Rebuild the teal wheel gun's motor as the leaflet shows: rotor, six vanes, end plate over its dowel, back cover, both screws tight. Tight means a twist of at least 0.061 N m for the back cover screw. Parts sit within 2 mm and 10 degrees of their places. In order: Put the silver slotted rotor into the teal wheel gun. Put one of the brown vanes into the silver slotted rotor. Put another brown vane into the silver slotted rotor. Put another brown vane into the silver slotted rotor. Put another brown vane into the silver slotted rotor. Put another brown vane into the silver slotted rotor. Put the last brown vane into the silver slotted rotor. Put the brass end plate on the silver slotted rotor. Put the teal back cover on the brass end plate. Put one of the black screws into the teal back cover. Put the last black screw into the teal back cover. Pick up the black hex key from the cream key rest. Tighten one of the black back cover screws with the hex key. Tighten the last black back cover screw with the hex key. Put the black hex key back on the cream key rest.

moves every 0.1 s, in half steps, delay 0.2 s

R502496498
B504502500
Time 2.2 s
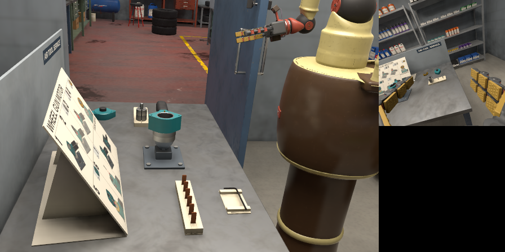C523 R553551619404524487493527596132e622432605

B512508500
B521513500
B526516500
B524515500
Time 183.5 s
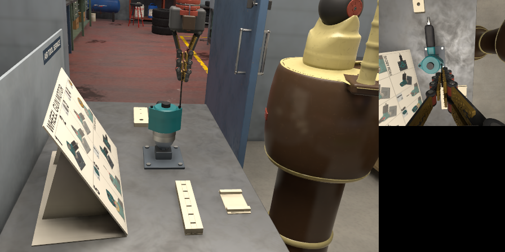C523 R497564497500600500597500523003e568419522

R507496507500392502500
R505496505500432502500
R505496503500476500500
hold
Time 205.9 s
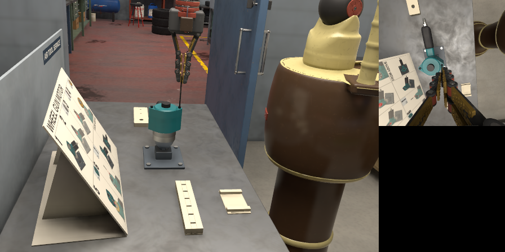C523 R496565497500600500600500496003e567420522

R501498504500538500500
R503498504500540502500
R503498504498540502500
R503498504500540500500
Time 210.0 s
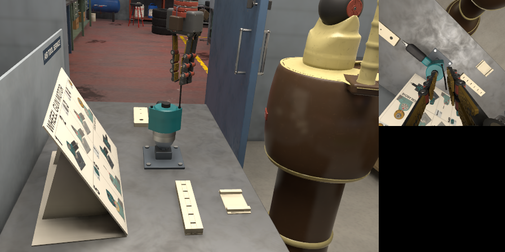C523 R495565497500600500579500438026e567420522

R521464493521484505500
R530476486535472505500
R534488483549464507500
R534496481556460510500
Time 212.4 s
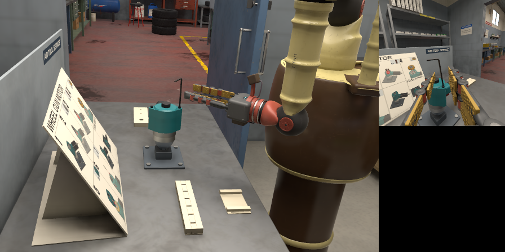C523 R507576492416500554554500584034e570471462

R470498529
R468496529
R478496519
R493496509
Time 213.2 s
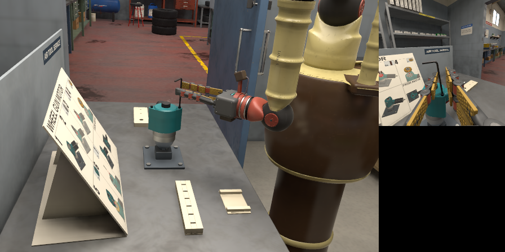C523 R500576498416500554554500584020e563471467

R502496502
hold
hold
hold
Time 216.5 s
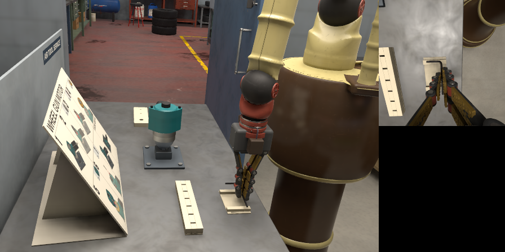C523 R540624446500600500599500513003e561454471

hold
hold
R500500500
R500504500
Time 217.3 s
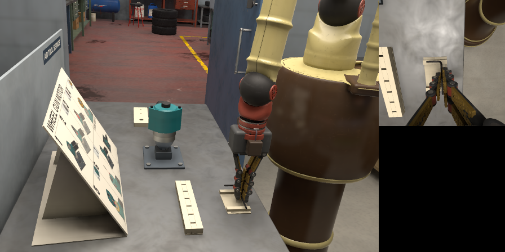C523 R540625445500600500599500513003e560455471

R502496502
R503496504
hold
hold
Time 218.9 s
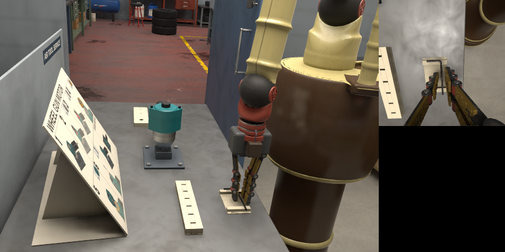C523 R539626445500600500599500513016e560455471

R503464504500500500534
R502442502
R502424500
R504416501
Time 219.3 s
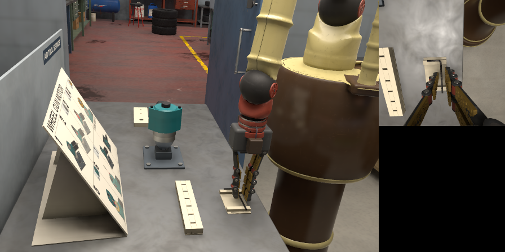C523 R540623446500600500599500513016e561452472

R503420504
R502438502
R502460502
R502480500
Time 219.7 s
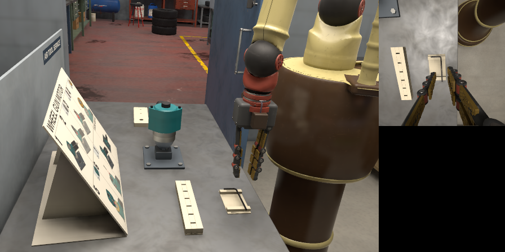C523 R540606446500600499599500513034e567439479

hold
hold
hold
R503496504
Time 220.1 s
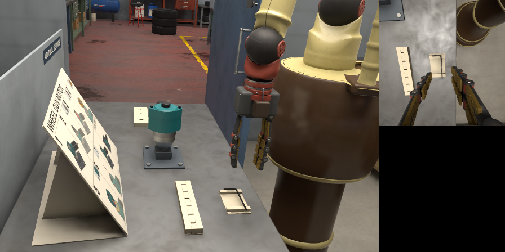C523 R540601445500600500599500513050e569436482

hold
hold
hold
hold
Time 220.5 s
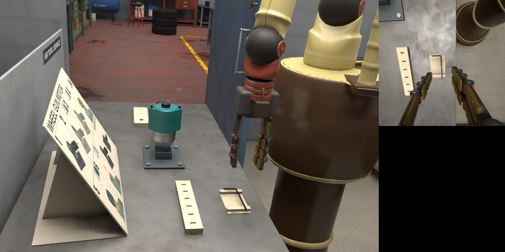C523 R540601446500600500599500513050e569436482

hold
hold
hold
hold
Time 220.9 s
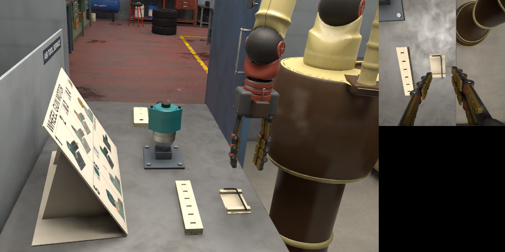C523 R540601446500600500599500513050e569436482

hold
hold
hold
hold
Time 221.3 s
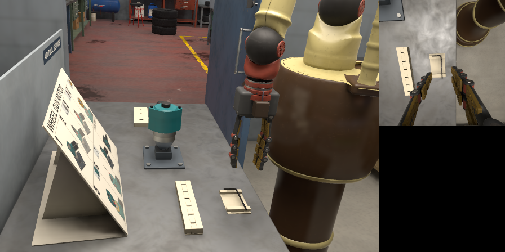C523 R540601446500600500599500513050e569436482

done
